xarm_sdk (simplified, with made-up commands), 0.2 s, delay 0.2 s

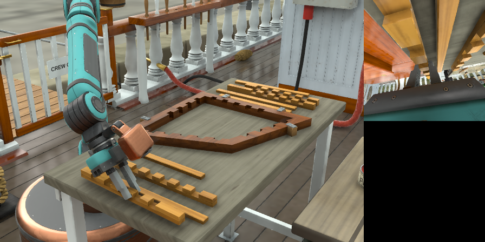R 421 -583 37, 58 -27 -77, 43 90 0, 21. Camera 742 -1417 625, -20 89 -41, 98 22 -1
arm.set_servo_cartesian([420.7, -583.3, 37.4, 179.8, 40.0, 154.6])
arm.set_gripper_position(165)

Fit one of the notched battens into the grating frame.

arm.set_servo_cartesian([442.3, -507.3, 80.2, 179.8, 40.1, 154.6])
arm.set_gripper_position(77)
